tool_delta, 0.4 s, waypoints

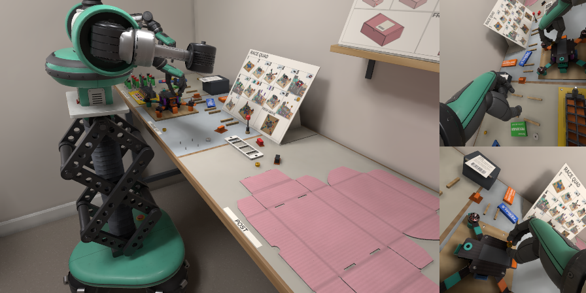R -201 400 1292, 0 100 0, 95 0 31, 10, tips 13 34 124, 24 61 125, 6 57 124, -10 42 56, -22 42 51. L -272 309 1552, 0 100 0, -92 0 39, 21, tips 15 -22 125, 15 -72 125, 6 -43 74, -10 -40 66, -22 -39 60. Base. Camera 494, 0 47 88, 100 1 0

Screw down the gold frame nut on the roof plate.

R500500500500499500512t501495500i500504500m500508501r500499504l501498505 L500500500500500500501t500500500i500500500m500500500r500500500l500500500 B500500500
